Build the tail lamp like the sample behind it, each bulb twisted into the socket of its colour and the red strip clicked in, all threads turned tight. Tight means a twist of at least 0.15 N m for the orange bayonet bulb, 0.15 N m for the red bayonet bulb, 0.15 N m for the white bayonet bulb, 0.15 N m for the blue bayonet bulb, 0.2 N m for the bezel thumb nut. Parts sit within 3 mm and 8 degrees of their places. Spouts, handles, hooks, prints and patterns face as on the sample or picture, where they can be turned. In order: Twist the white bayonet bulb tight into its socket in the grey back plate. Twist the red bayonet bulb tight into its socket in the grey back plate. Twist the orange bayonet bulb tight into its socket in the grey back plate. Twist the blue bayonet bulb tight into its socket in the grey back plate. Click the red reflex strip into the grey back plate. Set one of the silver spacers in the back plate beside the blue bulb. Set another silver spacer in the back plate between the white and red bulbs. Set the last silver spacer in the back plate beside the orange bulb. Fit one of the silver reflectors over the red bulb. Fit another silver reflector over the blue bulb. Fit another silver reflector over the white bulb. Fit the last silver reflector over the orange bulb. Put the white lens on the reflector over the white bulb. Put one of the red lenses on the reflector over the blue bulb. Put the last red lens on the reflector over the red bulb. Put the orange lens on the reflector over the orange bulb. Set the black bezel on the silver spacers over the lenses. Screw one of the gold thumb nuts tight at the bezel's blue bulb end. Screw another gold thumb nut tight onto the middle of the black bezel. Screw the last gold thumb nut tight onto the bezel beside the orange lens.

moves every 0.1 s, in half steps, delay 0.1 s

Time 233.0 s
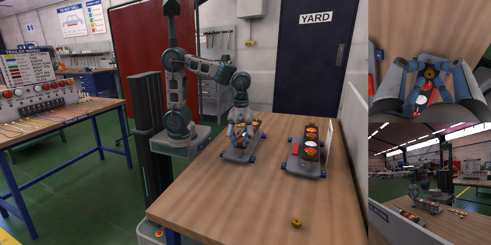C521 R556603461499600500441499580038t500472657i528500657m500528657r472500657e492514482

R500500500500458500500t500504500i495500500m500495500r504500500
Rt500504500i495500500m500495500r505500500
Rt500504500i495500500m500495500
Rt500504500i495500500m500495500r504500500
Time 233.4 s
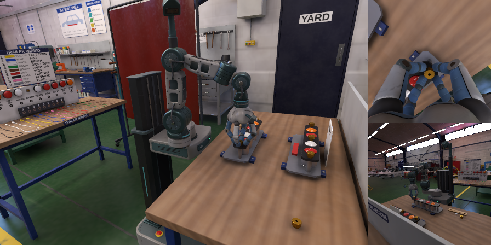C521 R556603461500600500414500551026t500477657i522500657m500522657r478500657e491514482

Rt500504500i495500500m500499500r499500500
R500500500500530500500t500502498i494500497m500495497r506500497
R500500500500574500500t500507496i486500493m500486493r515500493
R501500502500604500500t500512493i480500488m500479488r522500488
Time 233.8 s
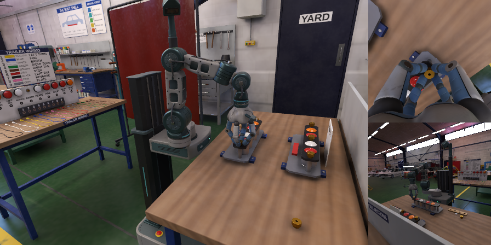C521 R556603461500600500419500558022t500480657i519500658m500520658r479500658e491514482

R500498500500614500500t500513494i479500488m500478488r522500488e496502495
R500498500500616500500i479500488
R500498500500616500500
R502498499500614500500
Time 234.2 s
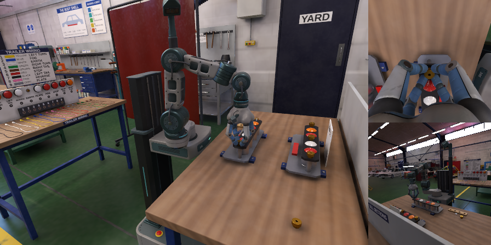C521 R556603461500600500484500599018t500481656i518500657m500518657r480500657e491514481

R500498500500614500500
R500498500500614500500
R502498499500614500500
R500498500500616500500
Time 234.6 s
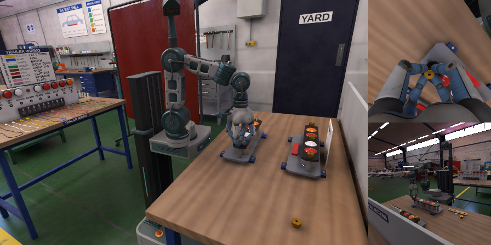C521 R556603461500600500563500578018t500481656i518500657m500518657r481500657e491514482

R499498498500616500500
R499498498501614502500
R499498498501614502500
R499498498500616500500
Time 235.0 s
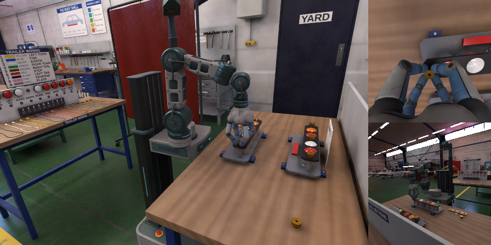C521 R556603461500600500600500506018t500481656i518500657m500519657r481500657e491514482

R499496498500616500500
R499496498500614500500
R497498499500614500500e498500496
R497498499500614500500
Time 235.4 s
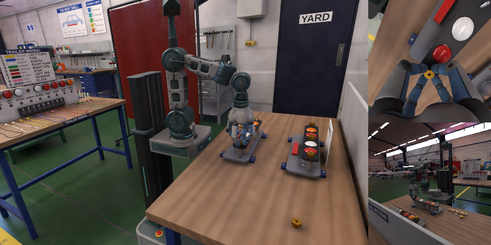C521 R556603461500600500571500430018t500481656i518500657m500518657r481500657e492514483

R497496499500614500500
R498496501501616502500
R498496501500616500500
R498498501500614500500
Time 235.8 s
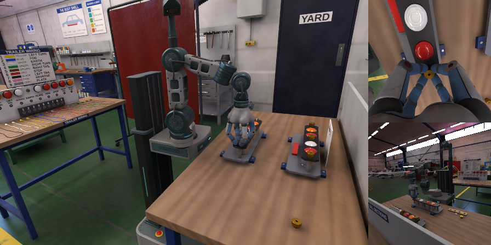C521 R556603461500600500495500400018t500481656i518500657m500518657r481500657e492514482

R498496501500614500500
R498496501500614500500
R498496501500614500500t500511494m499480489r520500489e499500498
R498496501500614500500t500505498i490500495m500490496r510500496
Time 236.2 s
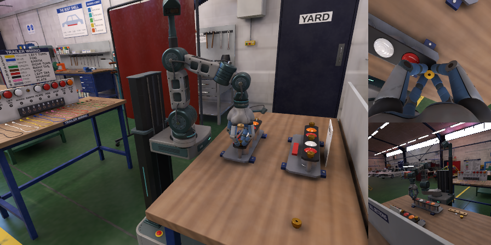C521 R556603461500600500423500437018t500481656i518500657m500518657r481500657e492514484

R498496501500614500500t500499500i501500500m500501500r499500500
R501496502500586500500t500498500i503500500m500503500r498500500
R501498502500542500500t500496500i504500500m500504500r496500500
Rt500492500i509500500m500508500r493500500
